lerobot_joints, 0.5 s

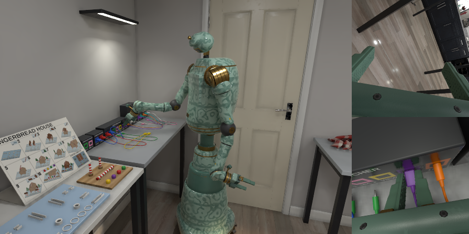R joints 24 15 -10 77 16 -76 -120, 581 -357 916, 56 -29 -77, -47 -88 -1, 16. L joints -18 -2 9 39 8 -106 73, -166 320 691, -90 31 -32, -2 69 72, 110. Torso joints 461. Base. Camera 481 1393 1437, -17 -95 -26, -98 18 1
{"right_j1.pos": 24.2, "right_j2.pos": 15.0, "right_j3.pos": -10.0, "right_j4.pos": 77.2, "right_j5.pos": 15.8, "right_j6.pos": -75.6, "right_j7.pos": -120.1, "right_grip.pos": 14, "left_j1.pos": -17.6, "left_j2.pos": -1.7, "left_j3.pos": 9.3, "left_j4.pos": 39.3, "left_j5.pos": 7.6, "left_j6.pos": -106.4, "left_j7.pos": 72.9, "left_grip.pos": 100, "t1.pos": 460.8, "forward.pos": 0.0, "left.pos": 0.0, "turn_left.pos": 0.0}

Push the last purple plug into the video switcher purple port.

{"right_j1.pos": 24.1, "right_j2.pos": 15.0, "right_j3.pos": -9.9, "right_j4.pos": 77.5, "right_j5.pos": 15.8, "right_j6.pos": -75.8, "right_j7.pos": -120.0, "right_grip.pos": 29, "left_j1.pos": -17.6, "left_j2.pos": -1.7, "left_j3.pos": 9.3, "left_j4.pos": 39.3, "left_j5.pos": 7.6, "left_j6.pos": -106.4, "left_j7.pos": 72.9, "left_grip.pos": 100, "t1.pos": 460.8, "forward.pos": 0.0, "left.pos": 0.0, "turn_left.pos": 0.0}
